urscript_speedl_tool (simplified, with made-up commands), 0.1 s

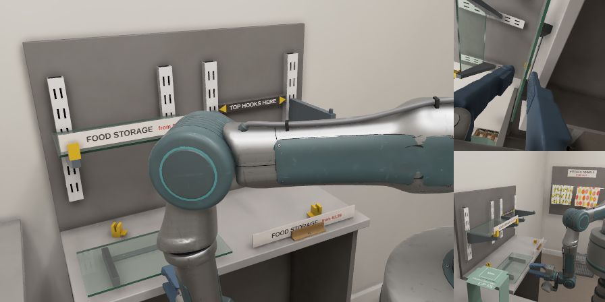R -132 581 720, -44 0 90, 0 100 0, 28. Base. Camera 602, -1 36 93, 100 2 0

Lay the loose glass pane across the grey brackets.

speedl(in_tool([0.002, -0.005, 0.060, 0.00, 0.00, 0.00]), a=5)
rq_move(174)
set_base([0.000, 0.000, 0.00])
